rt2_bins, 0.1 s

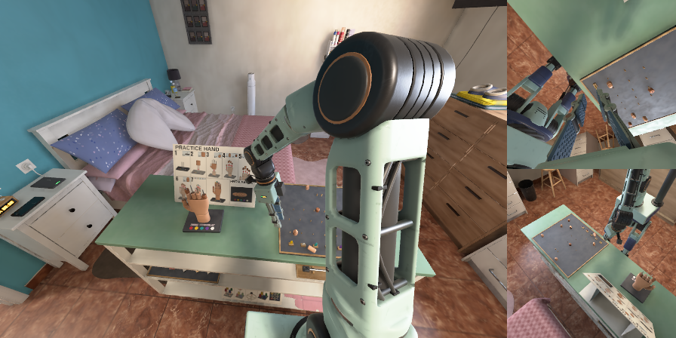R 385 79 983, -14 -29 -95, 95 -30 -5, 26. Base. Camera 5 142 1543, 76 6 -65, 8 -100 0

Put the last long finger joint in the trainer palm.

0 125 109 118 121 128 124 207 128 128 128
